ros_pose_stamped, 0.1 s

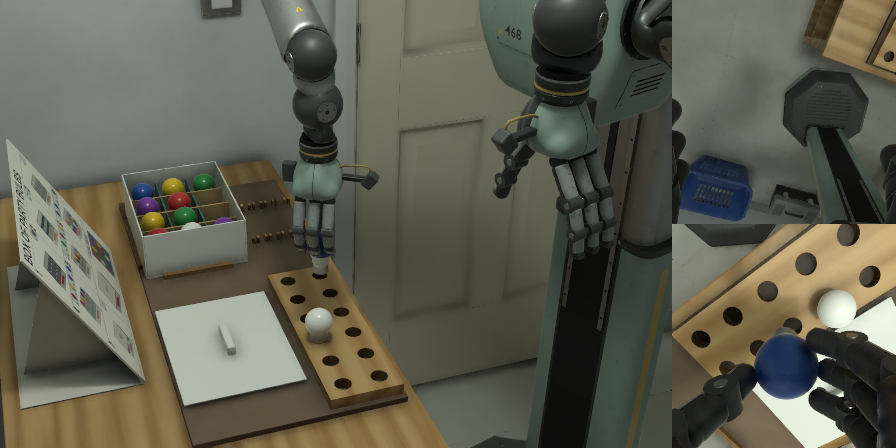R 423 -158 189, 0 2 -100, 70 71 1, 39, tips 0 -27 145, 23 23 146, 0 30 147, -23 24 146. L 396 296 446, 0 0 -100, 0 -100 0, 126, tips 0 76 145, 23 -74 147, 0 -74 147, -23 -74 147. Base. Camera 1145 987 1014, -47 -72 -51, -84 55 0
right_pose: {position: {x: 0.4225, y: -0.1577, z: 0.1887}, orientation: {x: -0.378, y: -0.926, z: -0.007, w: 0.003}}
right_gripper: {position: 0.0391}
right_thumb: {thumb_x: 0.0000, thumb_y: -0.0270, thumb_z: 0.1446}
right_index: {index_x: 0.0230, index_y: 0.0232, index_z: 0.1463}
right_middle: {middle_x: 0.0000, middle_y: 0.0297, middle_z: 0.1472}
right_ring: {ring_x: -0.0230, ring_y: 0.0236, ring_z: 0.1456}
left_pose: {position: {x: 0.3960, y: 0.2956, z: 0.4465}, orientation: {x: -1.000, y: 0.000, z: 0.002, w: 0.001}}
left_gripper: {position: 0.1261}
left_thumb: {thumb_x: 0.0000, thumb_y: 0.0757, thumb_z: 0.1449}
left_index: {index_x: 0.0230, index_y: -0.0740, index_z: 0.1466}
left_middle: {middle_x: 0.0000, middle_y: -0.0740, middle_z: 0.1466}
left_ring: {ring_x: -0.0230, ring_y: -0.0740, ring_z: 0.1466}
base: {forward: 0.0000, left: 0.0000, turn_left: 0.000}

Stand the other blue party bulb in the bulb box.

right_pose: {position: {x: 0.4254, y: -0.2126, z: 0.1880}, orientation: {x: -0.361, y: -0.932, z: -0.007, w: 0.004}}
right_gripper: {position: 0.0246}
right_thumb: {thumb_x: 0.0000, thumb_y: -0.0226, thumb_z: 0.1433}
right_index: {index_x: 0.0230, index_y: 0.0231, index_z: 0.1463}
right_middle: {middle_x: 0.0000, middle_y: 0.0216, middle_z: 0.1457}
right_ring: {ring_x: -0.0230, ring_y: 0.0234, ring_z: 0.1457}
left_pose: {position: {x: 0.3959, y: 0.2961, z: 0.4464}, orientation: {x: -1.000, y: 0.000, z: 0.002, w: 0.001}}
